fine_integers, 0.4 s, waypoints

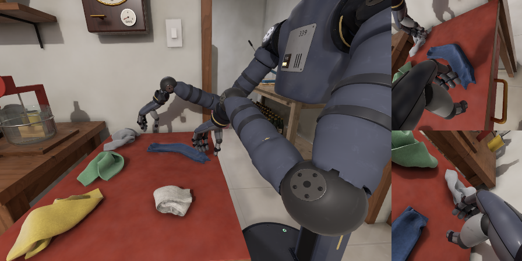R 622 -249 884, 0 -14 -99, 100 0 0, 32, tips 15 24 124, 21 71 125, 4 70 126, -12 71 121, -28 73 110. L 358 -33 868, 0 0 -100, -62 79 0, 35, tips 15 -22 124, 21 -72 125, 4 -72 125, -12 -73 121, -28 -74 109. Base. Camera 417 548 1161, -1 -94 -35, -100 2 -3
62197,-24914,88399,21473,21483,-1502,3195,1488,2353,12439,2127,7053,12545,416,7041,12553,-1216,7078,12128,-2752,7276,10954,35802,-3329,86795,-10231,29698,-53,3542,1480,-2161,12423,2113,-7201,12518,404,-7204,12528,-1242,-7269,12120,-2780,-7433,10920,0,0,0

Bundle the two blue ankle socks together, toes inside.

62200,-24921,88368,21478,21487,-1500,3222,1548,2326,12448,2124,7059,12543,419,7048,12550,-1214,7084,12125,-2747,7295,10954,37791,-7587,85417,-10425,29365,-1091,3449,1480,-2261,12422,2113,-7101,12518,407,-7252,12524,-1242,-7170,12120,-2774,-7453,10919,0,3,0
